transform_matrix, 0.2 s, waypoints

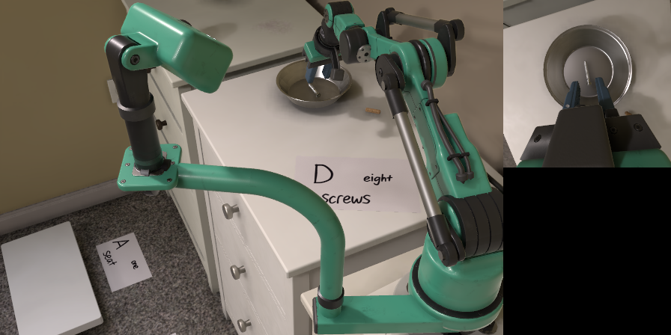R 522 134 57, 40 15 -90, 35 -94 0, 24. Camera -456 204 709, 74 5 -67, 2 -100 -6
matrix: 0.844 0.354 0.402 0.522 0.321 -0.935 0.149 0.134 0.429 0.003 -0.903 0.057; gripper: 0.024

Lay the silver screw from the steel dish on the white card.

matrix: 0.844 0.357 0.401 0.536 0.324 -0.934 0.149 0.139 0.428 0.004 -0.904 0.028
